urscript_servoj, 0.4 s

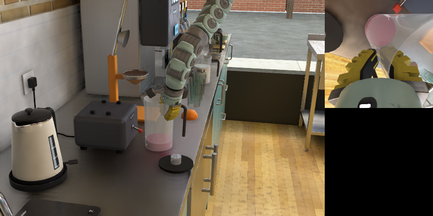R joints -27 12 -15 4 -49 -22 27, 482 229 146, 23 -24 -94, 66 -67 33, 4. Torso joints 1072. Camera 226 1534 663, 19 -92 -35, -98 -21 0
servoj([-0.4759, 0.2007, -0.2531, 0.0671, -0.8582, -0.3753, 0.4678])
rq_move(242)
set_torso([1.072])

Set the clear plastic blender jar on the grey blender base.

servoj([-0.5070, 0.2150, -0.2360, 0.0473, -0.8375, -0.3621, 0.5099])
rq_move(254)
set_torso([1.105])
